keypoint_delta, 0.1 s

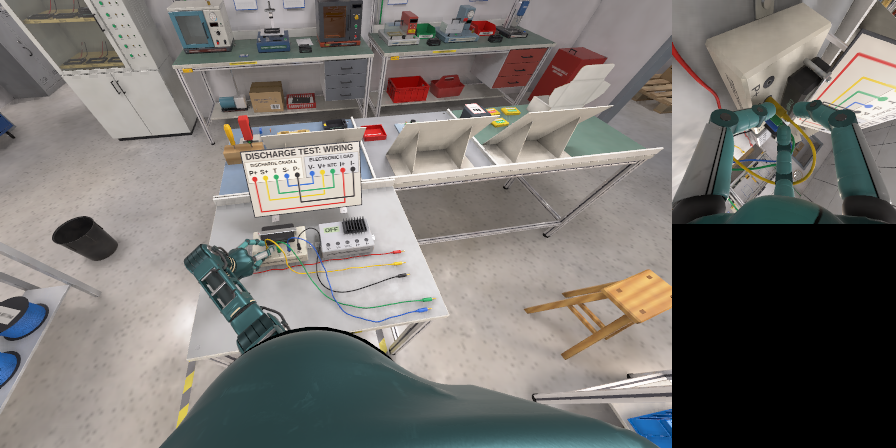R -244 706 431, 45 50 74, 19 -87 46, 25, tips 0 -20 153, 18 10 153, -18 10 153. Base. Camera 791, 0 79 61, 100 0 0

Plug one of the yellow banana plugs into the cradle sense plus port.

R495497491501496502499504498t500501500i500500500m500500500 B500500500
